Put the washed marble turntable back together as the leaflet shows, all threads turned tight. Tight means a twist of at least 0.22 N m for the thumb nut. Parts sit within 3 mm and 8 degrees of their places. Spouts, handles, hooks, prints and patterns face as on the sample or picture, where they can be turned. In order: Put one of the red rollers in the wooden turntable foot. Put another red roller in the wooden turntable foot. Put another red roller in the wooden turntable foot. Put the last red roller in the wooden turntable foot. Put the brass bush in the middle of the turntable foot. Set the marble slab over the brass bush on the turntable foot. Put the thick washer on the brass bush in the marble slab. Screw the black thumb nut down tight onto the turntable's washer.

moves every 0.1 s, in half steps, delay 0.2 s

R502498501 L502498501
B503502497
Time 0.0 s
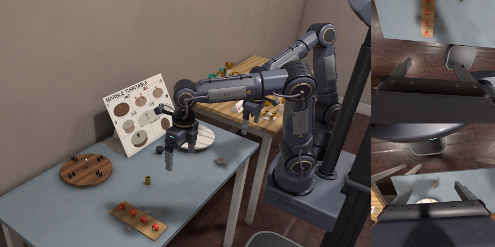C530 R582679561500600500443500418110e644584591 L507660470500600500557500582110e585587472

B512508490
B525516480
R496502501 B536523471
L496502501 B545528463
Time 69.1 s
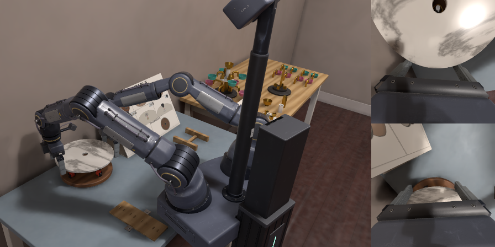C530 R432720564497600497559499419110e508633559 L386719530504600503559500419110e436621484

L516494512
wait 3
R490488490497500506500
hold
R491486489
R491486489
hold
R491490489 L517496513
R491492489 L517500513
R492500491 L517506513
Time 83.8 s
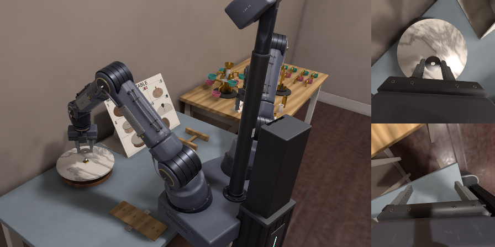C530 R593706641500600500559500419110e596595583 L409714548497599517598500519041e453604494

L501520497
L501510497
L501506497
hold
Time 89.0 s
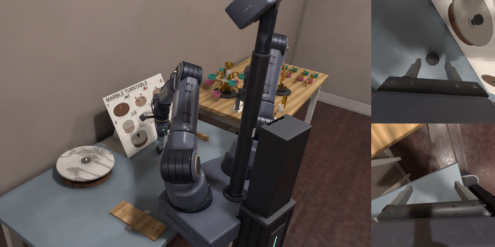C530 R593706641500600500559500419110e596595583 L486727590500600500481500598062e511616538

L499506498
L500514496
L500524496
L502530496
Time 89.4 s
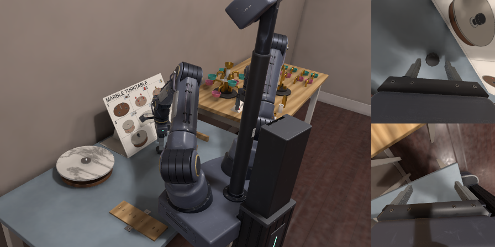C530 R593706641500600500559500419110e596595583 L486729590500600500481500598062e511616538

L501526497
L501514497
hold
L501500497
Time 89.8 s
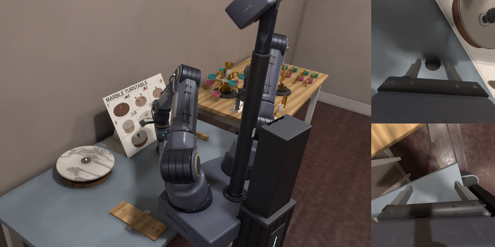C530 R593706641500600500559500419110e596595583 L486734590500600500481500598062e510620540

L499500498500500500460
L499500498500500500460
L498498497500500500460
L501498497502500499460
L501498497502500499460
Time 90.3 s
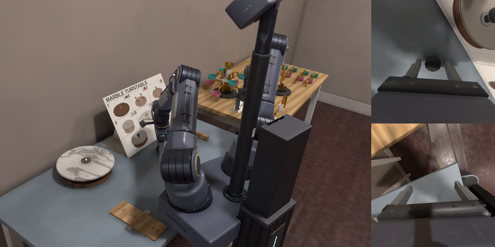C530 R593706641500600500559500419110e596595583 L486735590500600500481500598055e510620540

hold
hold
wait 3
L499488498
L498478497
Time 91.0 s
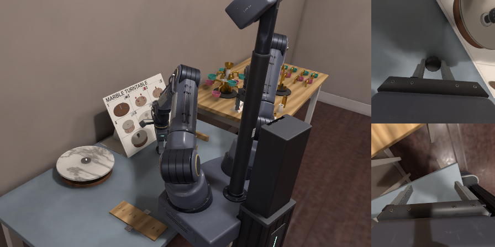C530 R593706641500600500559500419110e596595583 L487735590500600500481500598038e510620540

L494464494500496500500
L487454489500492500500
L474450483500486500500
L461454476500478500500
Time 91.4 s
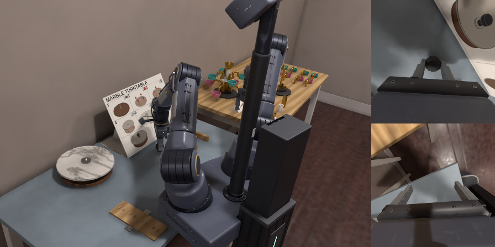C530 R593706641500600500559500419110e596595583 L486729590500600500479500598038e510617539

L445462469500470500500
L438472464500466500500
L433476460500462500500
L434478461498462501500
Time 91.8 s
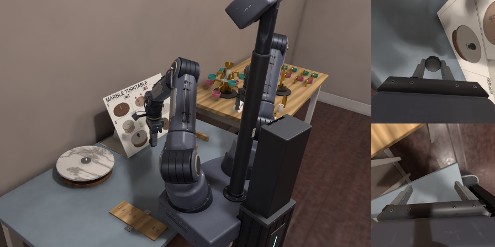C530 R593706641500600500559500419110e596595583 L478721586500600500466500594038e508611534

L433476460498462501500
L434476461500464500500
L434476461500464500500
L433478460500464500500
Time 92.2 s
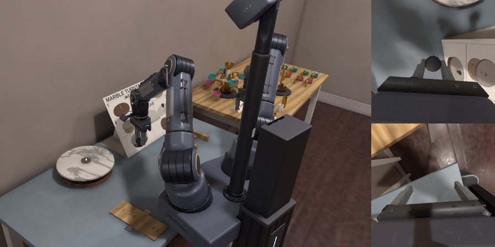C530 R593706641500600500559500419110e596595583 L464717578500600500441500581038e502608531

L433476460501462502500
L433476460501462502500e479498496
L433476460500462500500
L433478462500464500500
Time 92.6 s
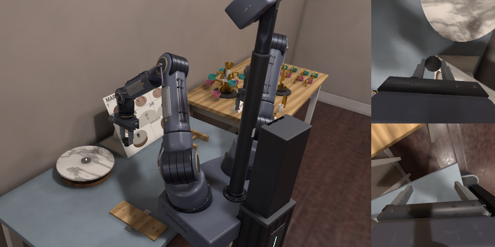C530 R593706641500600500559500419110e596595583 L450712570500600500421500562038e497605528

L432476461500462500500
L434476461500462500500
L433476460500462500500
L433478460500464500500
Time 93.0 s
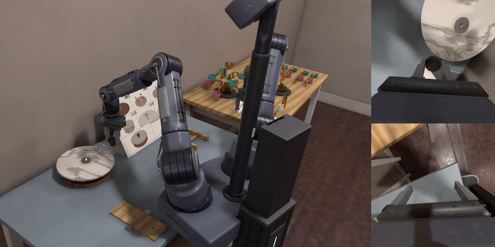C530 R593706641500600500559500419110e596595583 L434706561500600500406500534038e491605527

L433478460500464500500
L434478461501464502500
L441484465501466502500
L450494469500472500500
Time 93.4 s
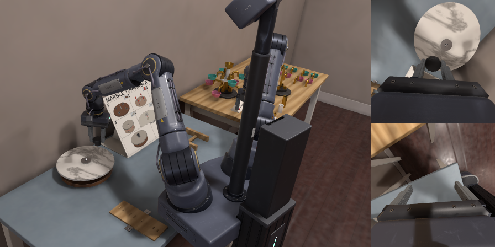C530 R593706641500600500559500419110e596595583 L421702554500600500401500511038e484606525

L465508479500480500500
L476516486500488500500
L489516493500494500500
L498514497
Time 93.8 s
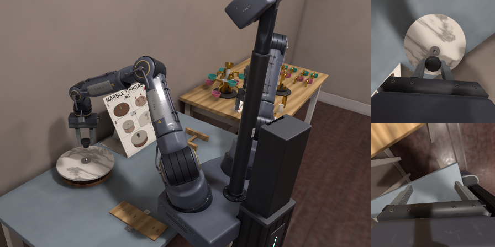C530 R593706641500600500559500419110e596595583 L410702548500600500401500489038e478609525

hold
L501502497
hold
hold
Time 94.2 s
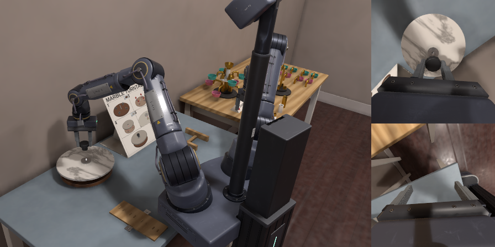C530 R593706641500600500559500419110e596595583 L409704547500600500401500487038e476610526

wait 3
L501508497
L501520497
L501534497
L501542497
L499540498e493524516
L499530498
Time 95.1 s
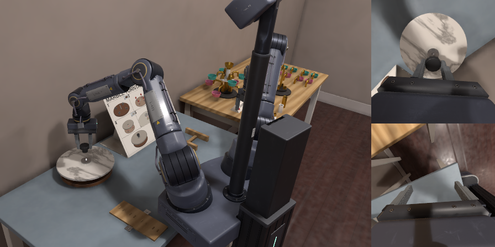C530 R593706641500600500559500419110e596595583 L409708547500600500401500487038e475612527

L501520497
L501512497
L499508498
hold
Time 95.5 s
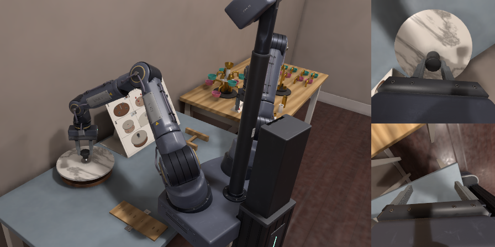C530 R593706641500600500559500419110e596595583 L409715547500600500401500487038e474616529

L501500497
hold
hold
hold
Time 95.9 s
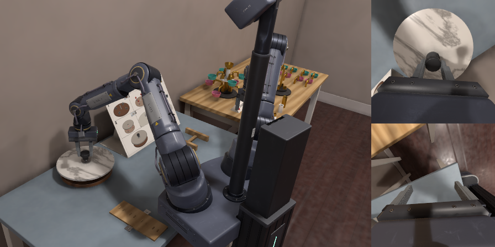C530 R593706641500600500559500419110e596595583 L409717547500600500401500487038e473616529

L499504498
L499508498500502500500
L501506497500520500500
L501502497500544500500
L501502497500572500500
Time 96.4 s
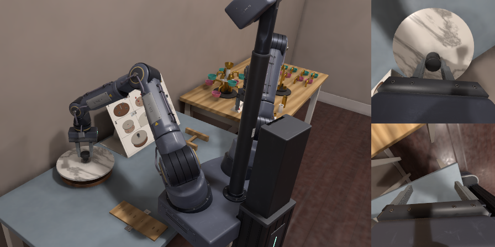C530 R593706641500600500559500419110e596595583 L409717547500600500401500488038e473617529

L501502497500596500500
L501502497500606500500
L501502497500610500500
L501502497500610500500
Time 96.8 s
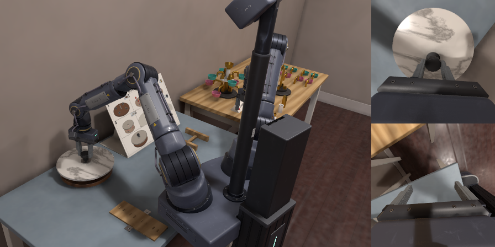C530 R593706641500600500559500419110e596595583 L409717547500600500406500535038e470614526

L501502497502612499500
L499502498502610499500e476494474
L499502498500610500500
L499502498501612502500
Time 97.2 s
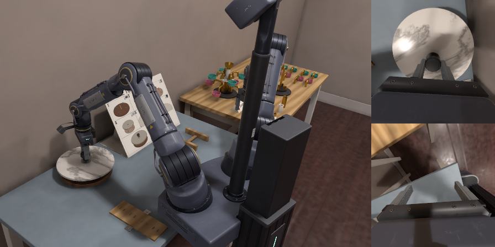C530 R593706641500600500559500419110e596595583 L409718547500600500451500587038e465611519

L499502498502610499500
L499502498500610500500
L499502498500608500500
L499502498502608499500
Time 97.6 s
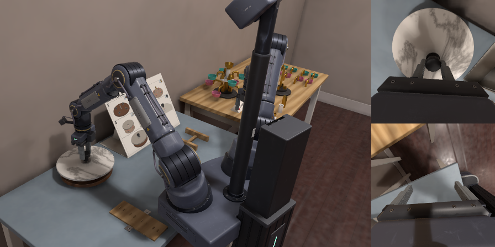C530 R593706641500600500559500419110e596595583 L409718547500600500538500592038e460610513

L499502498502610499500
L500502500502612499500
L500502500502608499500
L500502500502610499500
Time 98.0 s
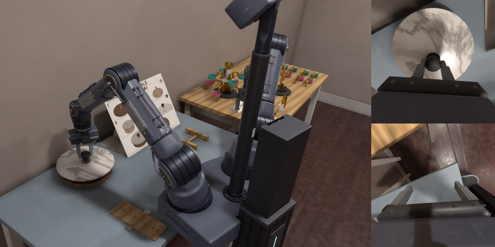C530 R593706641500600500559500419110e596595583 L409718547500600499593500538038e455610507

L502502499502608499500
L502502499502610499500e481508479
L502502499502608499500
L502502499500610500500
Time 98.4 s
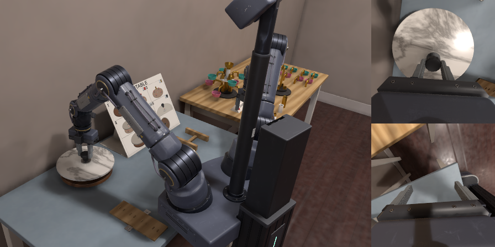C530 R593706641500600500559500419110e596595583 L409718547500600500592500460038e450611501

L502502499500608500500
L502502499500608500500
L502502499500606500500
L502502499500588500500
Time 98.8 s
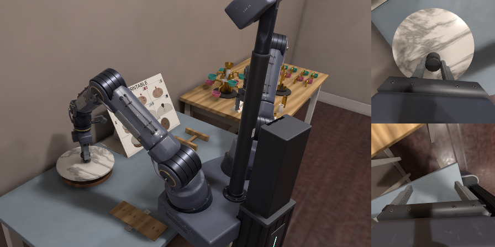C530 R593706641500600500559500419110e596595583 L409718547500600500537500407038e447612496

L502502499499564498500
L501502497499534498500
hold
L501502497500502500500
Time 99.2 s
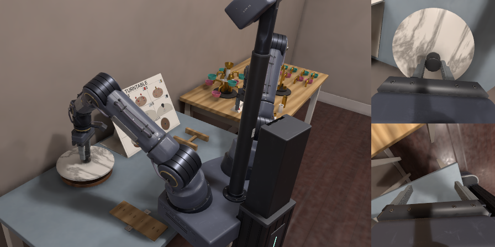C530 R593706641500600500559500419110e596595583 L409718547500600500475500403038e443614492

hold
L502502499500500500512
hold
hold
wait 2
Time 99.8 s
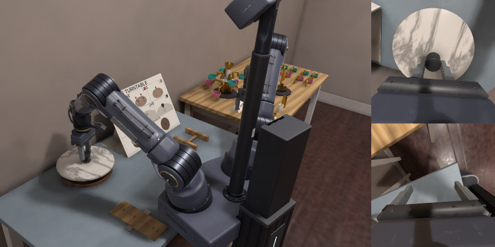C530 R593706641500600500559500419110e596595583 L409718547500600500469500405038e443614492

hold
L501498497500496500500
L501498497500478500500
L501498497500456500500
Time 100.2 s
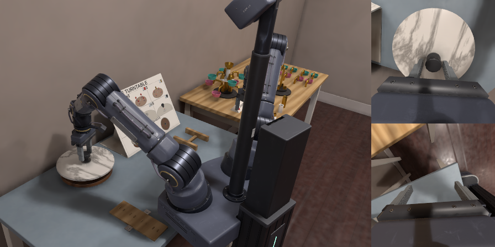C530 R593706641500600500559500419110e596595583 L409718547500600500470500405050e443615492

L501498497500430500500
L501498497500406500500
L500498500500396500500
L500498500500396500500
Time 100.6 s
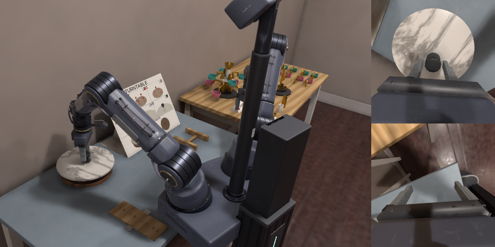C530 R593706641500600500559500419110e596595583 L409718547500600500499500400050e444614494

L501498497500392500500
L501498497500392500500e524490530
L501498497500392500500
L502500499500394500500
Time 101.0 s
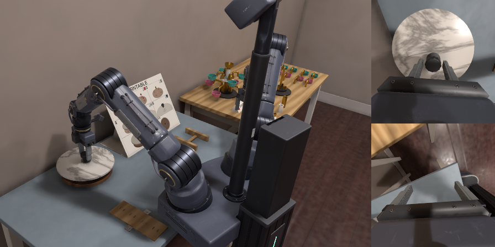C530 R593706641500600500559500419110e596595583 L409718547500600500577500436050e448612498

L501500497500394500500
L501498497500394500500
L501498497500394500500
L502500499500392500500
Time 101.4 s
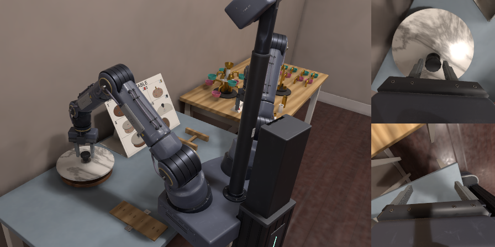C530 R593706641500600500559500419110e596595583 L409718547500600500600500508050e453610504

L502500499500396500500
L501498497500394500500
L501498497500394500500
L499498498500392500500
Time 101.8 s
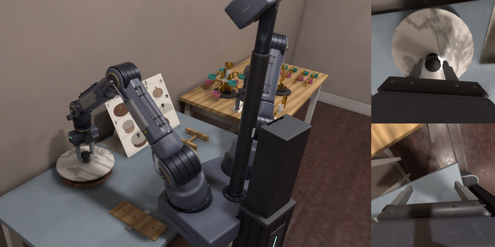C530 R593706641500600500559500419110e596595583 L409718547500600500565500576050e458610510

L499498498500392500500
L501498497502394499500e524510535
L501498497502392499500
L501500497500394500500
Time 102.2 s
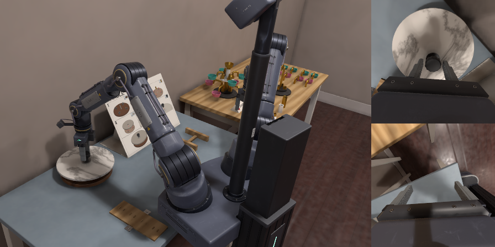C530 R593706641500600500559500419110e596595583 L409718547500600500492500600050e462610516

L499500498500394500500
L500500500500398500500
L501498497500416500500
L501498497500440500500
